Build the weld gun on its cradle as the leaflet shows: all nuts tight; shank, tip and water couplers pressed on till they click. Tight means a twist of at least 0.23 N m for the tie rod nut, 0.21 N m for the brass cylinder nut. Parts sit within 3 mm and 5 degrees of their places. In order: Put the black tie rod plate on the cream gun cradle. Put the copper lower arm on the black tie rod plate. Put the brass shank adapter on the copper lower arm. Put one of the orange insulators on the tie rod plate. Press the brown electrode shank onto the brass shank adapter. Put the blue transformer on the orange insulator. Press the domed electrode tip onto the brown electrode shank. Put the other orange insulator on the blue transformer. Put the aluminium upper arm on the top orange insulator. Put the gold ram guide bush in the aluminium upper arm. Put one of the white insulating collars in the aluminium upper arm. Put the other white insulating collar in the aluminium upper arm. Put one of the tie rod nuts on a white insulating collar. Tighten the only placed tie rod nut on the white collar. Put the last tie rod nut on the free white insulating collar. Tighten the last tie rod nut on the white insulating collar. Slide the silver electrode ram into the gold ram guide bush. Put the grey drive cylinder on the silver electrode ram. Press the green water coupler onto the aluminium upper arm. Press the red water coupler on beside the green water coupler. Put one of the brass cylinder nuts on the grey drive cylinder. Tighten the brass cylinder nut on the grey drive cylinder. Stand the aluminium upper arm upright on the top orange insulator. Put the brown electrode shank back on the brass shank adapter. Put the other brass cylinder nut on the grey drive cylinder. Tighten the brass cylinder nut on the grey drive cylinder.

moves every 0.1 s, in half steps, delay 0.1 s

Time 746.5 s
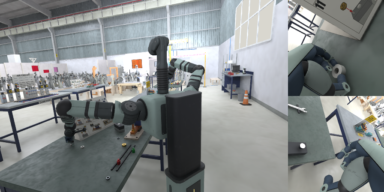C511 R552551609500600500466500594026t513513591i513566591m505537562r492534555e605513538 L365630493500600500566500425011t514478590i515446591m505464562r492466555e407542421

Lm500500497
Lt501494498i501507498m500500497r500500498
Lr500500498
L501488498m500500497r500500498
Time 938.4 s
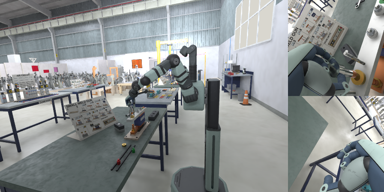C511 R525551703500600500413500549026t513513591i513566591m505537562r492534555e611513683 L473574517500600500567500426013t515478591i515445592m506462553r492465547e550492501

L501514498
L501510498
L503508499
L503508499
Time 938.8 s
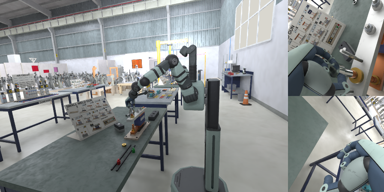C511 R525551703500600500413500549026t513513591i513566591m505537562r492534555e611513683 L473577517501600497567497426013t515478591i515445592m506462553r492465547e548493503

L503508499
L503508499
hold
L501500498
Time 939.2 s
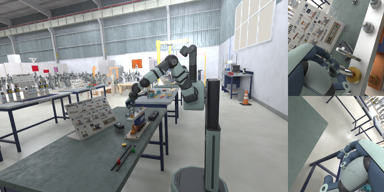C511 R525551703500600500413500549026t513513591i513566591m505537562r492534555e611513683 L473579517501600497567497426013t515478591i515445592m506462553r492465547e547493503

hold
hold
L503510499
L503524499
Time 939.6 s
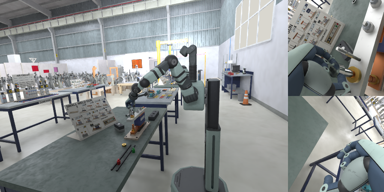C511 R525551703500600500413500549026t513513591i513566591m505537562r492534555e611513683 L473579516501600497567497426013t515478591i515445592m506462553r492465547e547493503

L501534498
L500538500
L502532501501500498500
L503522499
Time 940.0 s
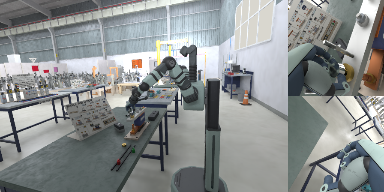C511 R525551703500600500413500549026t513513591i513566591m505537562r492534555e611513683 L473587516501600497567497426013t515478591i515445592m506462553r492465547e543496502

L503510499
hold
hold
Lt500493497i501508496r500499500
Lt500498499i500503499r500499500
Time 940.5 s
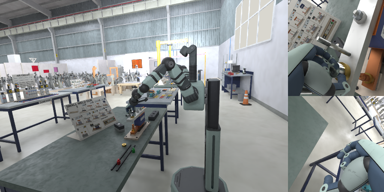C511 R525551703500600500413500549026t513513591i513566591m505537562r492534555e611513683 L473589516502600497567497426013t515478591i515445592m506462553r492465547e542497502

Lt500501500i500499500r500501500
Lr500501500
L500500500t500501500i500499500
L500496500t500501500i500499501
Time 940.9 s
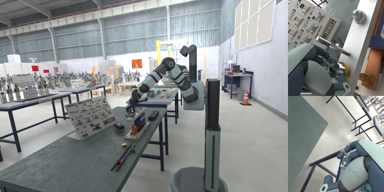C511 R525551703500600500413500549026t513513591i513566591m505537562r492534555e611513683 L473589516502600497567497426014t515480591i514444591m506462553r492465547e542497502

L503474499t499503500i499496501
L503450499t499506500i499493500m500501503r500501502
L503430499499498502500t499505499i500495499m500500505r500501504
L499422497500496500500t500501499m500500505r500500506
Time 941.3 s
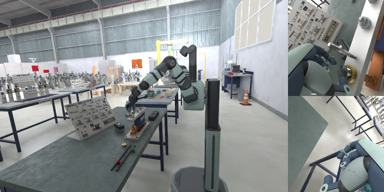C511 R525551703500600500413500549026t513513591i513566591m505537562r492534555e611513683 L473582517502600497567497426021t514484591i514439592m506463554r492465548e545495502

L489434499500490500500m500500505r500501505
L475454501500482500500t500498500m500501504r500500504
L461474502500472500500m500501504
L451488504499462502500r500500502
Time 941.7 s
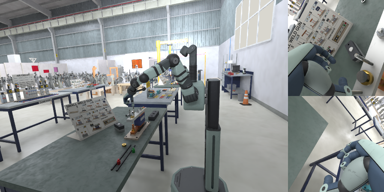C511 R526551703500600500413500549026t513513591i513566591m505537562r492534555e611513683 L469569517502600497574497433021t514484590i514438591m506463561r492466554e550492504

L446508508501456503500
L445526514501452503500
L443546523501444503500
L443564531501438503500
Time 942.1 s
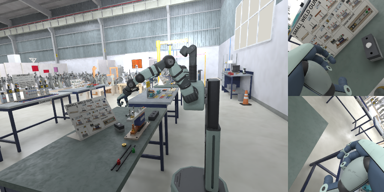C511 R525551703500600500413500549026t513513591i513566591m505537562r492534555e611513683 L456573519502600498593498463021t514484591i514438591m506464562r492466556e544493511

L448574540501434503500
L455576549501434503500
L463572555501436503500
L471568560501440503500
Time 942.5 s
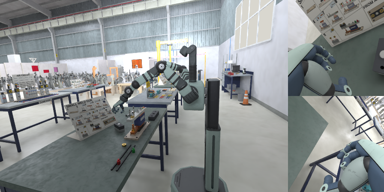C511 R525551703500600500413500549026t513513591i513566591m505537562r492534555e611513683 L445589529502600499599499511021t514484591i514438591m506464562r492466556e533501526

L480562560501446503500
L488556559501450503500
L494550555499456502500
L497542546500464500500
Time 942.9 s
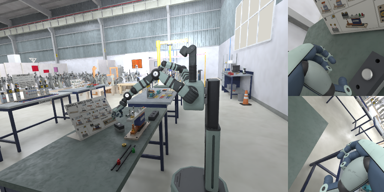C511 R525551703500600500413500549026t513513591i513566591m505537562r492534555e611513683 L441602542500600500587500549021t514484591i514438591m506464562r492466556e526514543

L500522527502480501500
hold
hold
L503498495500500500500
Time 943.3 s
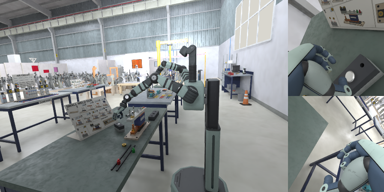C511 R525551703500600500413500549026t513513591i513566591m505537562r492534555e611513683 L441607548500600500580500560021t514484591i514438591m506464562r492466556e523522550

L502500496
Li499500501
Lt500502503i499497505m499500503r500500501
Lt500508510i500489511m499499517r500501511
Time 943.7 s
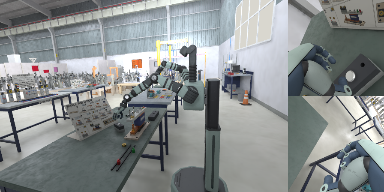C511 R525551703500600500413500549026t513513591i513566591m505537562r492534555e611513683 L441607548500600500580500560021t514483591i514437592m506464563r492466556e523523550

Lt500518513i502480512m498481535r499494531
Lt499523509i503479507m498453537r497463544
Lt500517503i504487501m499455523r498448534
Lt499508499i503495499m500467506r499457514
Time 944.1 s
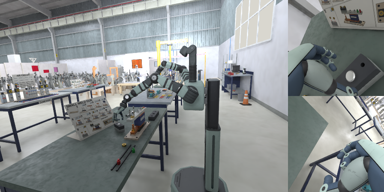C511 R525551703500600500413500549026t513513591i513566591m505537562r492534555e611513683 L441607547500600500580500560069t513505604i515413605m503434604r490447598e523522550

Lt499504499m500485500r500477500
R502498496 Lr500489498
Lm500497500
hold
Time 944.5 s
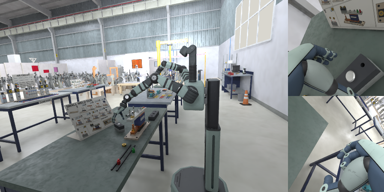C511 R525551703500600500413500549026t513513591i513566591m505537562r492534555e611513683 L441607547500600500580500560081t512511603i518415605m503411605r489412603e523522550

L501502498t500494501i500499500m500502500r500501500
L504516497t500491501i500503500m500505500r500505500
L506532497t500492501i500507500m500508500r500508500
L505540496t500494500i500505500m500510500r500510500
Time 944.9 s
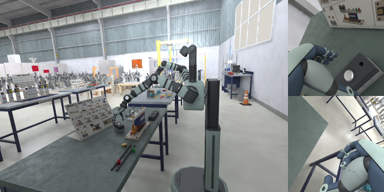C511 R525551703500600500413500549026t513513591i513566591m505537562r492534555e611513683 L441609547500600500580500560076t513504604i517417606m503414605r489414602e523523550

L504540497t500495500i500503499m500505500r500504500
L501532498t500499500m500501500r500504500
L501524498t500490500i500506500m500503500r500506500
L501514498t500497500i500502500m500501500r500500499
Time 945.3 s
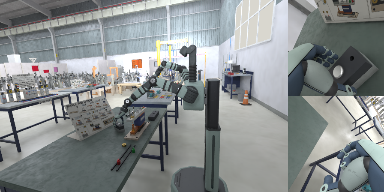C511 R525551703500600500413500549026t513513591i513566591m505537562r492534555e611513683 L441617547500600500580500560065t513499604i517422605m503421605r489422602e521528550

Lt500495500i500504500m500505500r500501500
Lt500496500i500505500m500505500r500504500
Li500506500m500505500
Lt500496500i500506500m500505500r500505500
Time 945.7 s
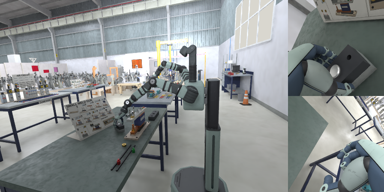C511 R525551703500600500413500549026t513513591i513566591m505537562r492534555e611513683 L441619547500600500580500560052t513492605i517428605m503426605r489426602e520529550

Lt500496500i500505500m500505500r500505500
Lt500496500i500505500m500505500r500505500
Lt500501500i501500500m500505500r500505500
Lm500505500r500505500
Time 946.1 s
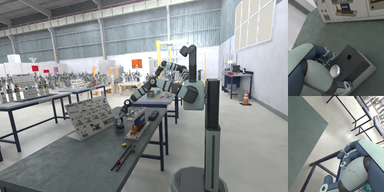C511 R525551703500600500413500549026t513513591i513566591m505537562r492534555e611513683 L441619547500600500580500560044t513489605i517433605m503432605r489432602e520529550

Lt500496500i500503500m500501500r500506500
L504500497t501478496i499512498m500505498r500502500
Lt503463489i499520496m500509497r500504499
Lt504458484i499523494m500511497r500506499
Lt504460485
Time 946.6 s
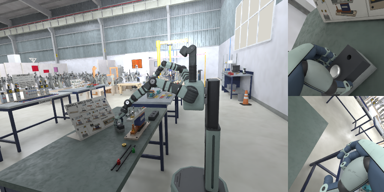C511 R525551703500600500413500549026t513513591i513566591m505537562r492534555e611513683 L441619547500600500580500560041t513487604i518435605m503434605r489434602e520529550

Lt504459484i500525493m501514497
Lr501507499
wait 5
L499500497
hold
hold
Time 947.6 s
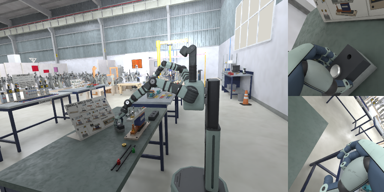C511 R525551703500600500413500549026t513513591i513566591m505537562r492534555e611513683 L441619547500600500580500560040t513487605i519435605m504435605r490435602e520529550

L502482496
L501462494502502501500
L499440484501506503500
L504426471499512502500
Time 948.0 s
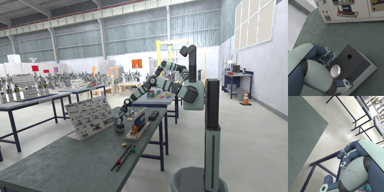C511 R525551703500600500413500549026t513513591i513566591m505537562r492534555e611513683 L441616547500600500581500559040t514487605i519435605m504435605r490435602e521527550

L506418449500524500500
L509416435500532500500
L513412430500538500500t502458483m500513496
L521410434500540500500
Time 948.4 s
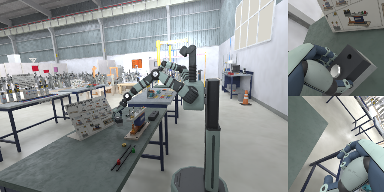C511 R525551703500600499413500549026t513513591i513566591m505537562r492534555e611513683 L442599538500600500589500545040t514487605i519435605m504435605r490435602e526513541

L529408440500540500500
L537408450500540500500
L547406457500542500500
L556408466500542500500
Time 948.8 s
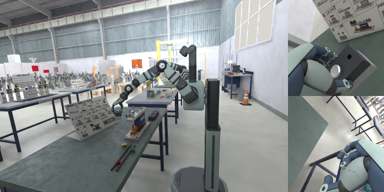C511 R525551703500600500413500549026t513513591i513566591m505537562r492534555e611513683 L447580525500600500599500516040t514487605i519435605m503435605r490435602e537498526

L561410473500540500500
L565416479498538499500
L558438487498532499500
L548462493500526500500
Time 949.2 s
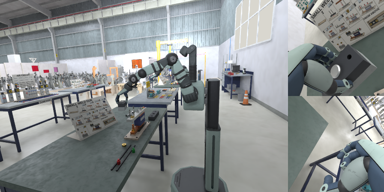C511 R525551703500600500413500549026t513513591i513566591m505537562r492534555e611513683 L459562519500600500599500486040t513487605i519435605m503435605r490435602e552488515

L537486499500518500500
L529498501500514500500
L516500499
hold
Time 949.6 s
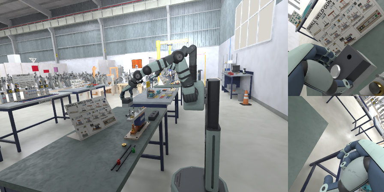C511 R525551703500600500413500549026t513513591i513566591m505537562r492534555e611513683 L467558518499600500596501470040t513487605i519435605m503435605r490435602e560486511

hold
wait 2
L505494498
hold
hold
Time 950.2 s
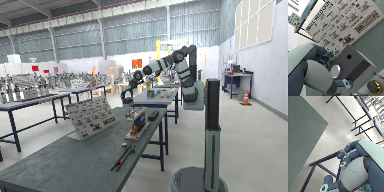C511 R525551703500600500413500549026t513513591i513566591m505537562r492534555e611513683 L468558518500600500595500470040t513487605i519435605m503435605r490435602e560486510

hold
L513500497500502500500e497500510
L521504495499504497500e503498513
L523506494499504497500e502498510
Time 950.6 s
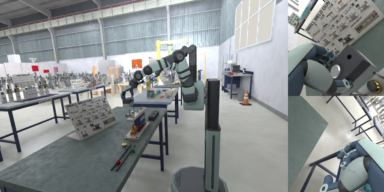C511 R525551703500600500413500549026t513513591i513566591m505537562r492534555e611513683 L469558518500600500595500469040t513487605i519435605m503435605r490435602e561485511

L521504495501504498500e502498510
L515502497500504500500t501458483e498500508
L508500497e497500505
hold
